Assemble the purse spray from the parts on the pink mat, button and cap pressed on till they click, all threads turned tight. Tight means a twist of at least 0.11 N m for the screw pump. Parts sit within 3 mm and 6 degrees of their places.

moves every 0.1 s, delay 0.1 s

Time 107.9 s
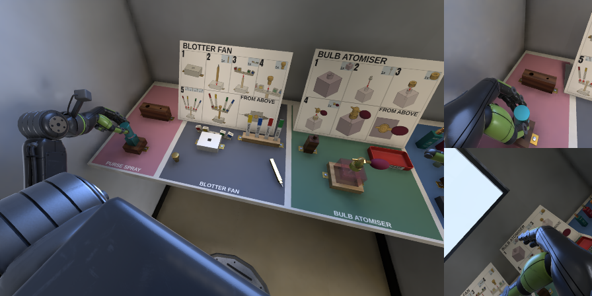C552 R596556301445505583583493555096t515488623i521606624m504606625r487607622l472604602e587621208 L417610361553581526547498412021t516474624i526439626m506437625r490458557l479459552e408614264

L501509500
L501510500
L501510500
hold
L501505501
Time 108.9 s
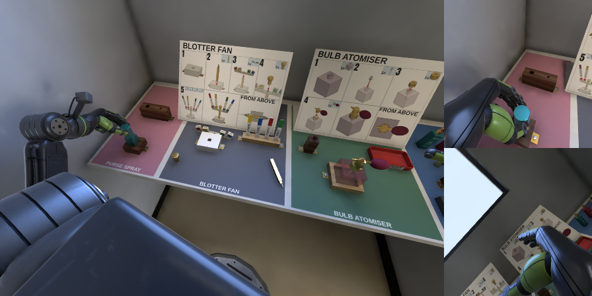C552 R596556301445505583583493555096t515488623i521606624m504606625r487607622l472604602e587621208 L417611361553581526547498412022t515474624i526439626m507437626r490457556l478458551e409614263

hold
hold
L501501500
L501503500t504474492i496517494m499511496
Lt501491498i498506498m500504499
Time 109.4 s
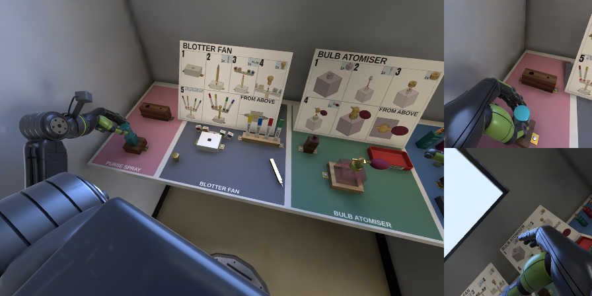C552 R596556301445505583583493555096t515488623i521606624m504606625r487607622l472604602e587621208 L417611361553581526547498412022t515475624i526439626m507437626r490457556l478458551e409614263

Lt500501500i500499500m500499500
Lt500503500i500497500m500497500
Lt500504500i500495500m500495500
Lt500511499i500483499m500485499r500502503l501502502
Lt500508500i499487500m500488500r500503504l500501503
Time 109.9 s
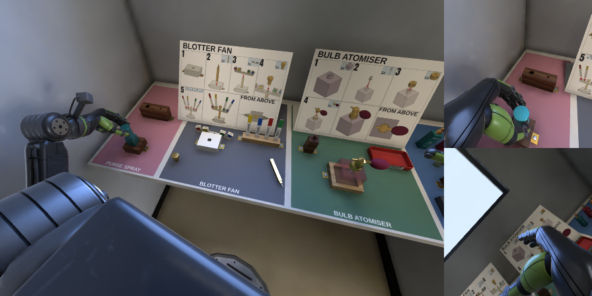C552 R596556301445505583583493555096t515488623i521606624m504606625r487607622l472604602e587621208 L417611361553581526547498412031t515479625i526434626m506433626r490457556l478458551e409614263

Lt500503500m500493500r500501505l500502506
Li499499500m500499500r500501503l500501503
Lt500498500r500500502
Li499501500r500500502l500500502
Li499500500r500500502
Lr500500502
Lr500500502l501500502
Lr500500502
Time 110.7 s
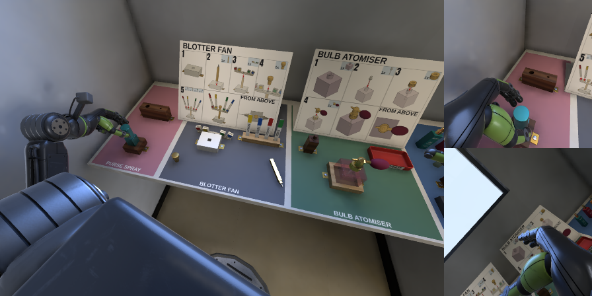C552 R596556301445505583583493555096t515488623i521606624m504606625r487607622l472604602e587621208 L417611361553581526547498412046t515484624i524423626m506423625r490459565l479461559e409614263

L501498500r500500502
L501489499
L501477498
L504466491
L507459484
L508457479
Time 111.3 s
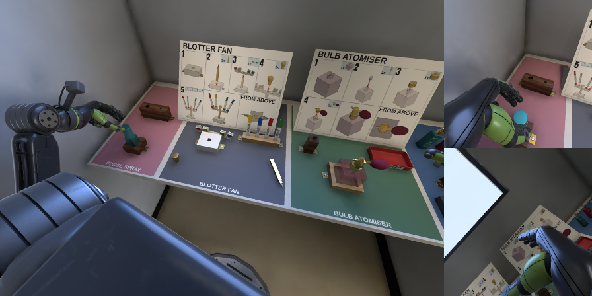C552 R596556301445505583583493555096t515488623i521606624m504606625r487607622l472604602e587621208 L418601359553581526547498412046t515484624i524423626m506423625r490460566l479460560e406612266

L508460478
L507469482
L506478487499500500500
L504487494
hold
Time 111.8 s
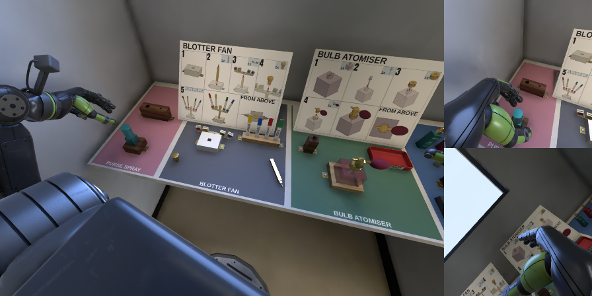C552 R596556301445505583583493555096t515488623i521606624m504606625r487607622l472604602e587621208 L421584350553581526547498412046t515484624i524423626m506423625r490460566l479460560e400607270

hold
hold
hold
hold
hold
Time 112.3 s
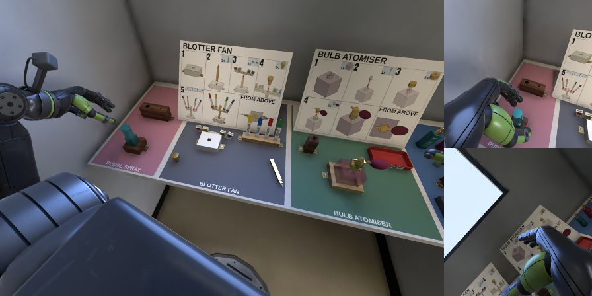C552 R596556301445505583583493555096t515488623i521606624m504606625r487607622l472604602e587621208 L421584350553581526546498411046t515484624i524423626m506423625r490459566l479460560e400606270

hold
hold
hold
hold
hold
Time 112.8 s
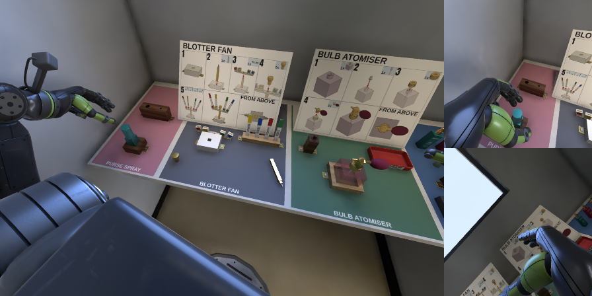C552 R596556301445505583583493555096t515488623i521606624m504606625r487607622l472604602e587621208 L421584350553581526546498411046t515484624i524423626m506423625r490459566l479460560e400606270

done
